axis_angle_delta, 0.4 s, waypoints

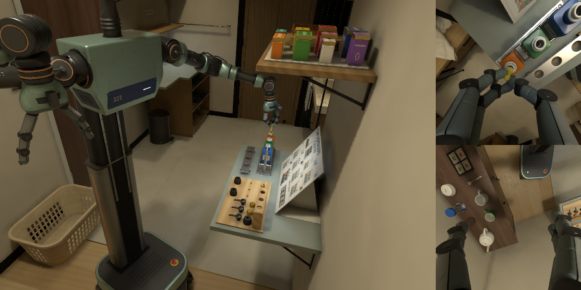R 331 -394 551, 0 0 -100, 0 100 0, 126, tips 0 -75 146, 12 74 147, -12 74 147. L 399 694 197, 13 9 -99, -43 -89 -13, 0, tips 0 6 144, 12 -9 147, -12 1 143. Base. Camera 940 -649 882, -48 72 -51, 82 57 3

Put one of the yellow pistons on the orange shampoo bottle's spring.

right position: 0.0 0.0 0.0
left position: 0.0 0.0 -1.2; thumb: 0.0 -1.9 -1.1; index: 0.0 2.3 -1.2; middle: 0.0 1.0 -0.6
base: 0.0 0.0 0.0
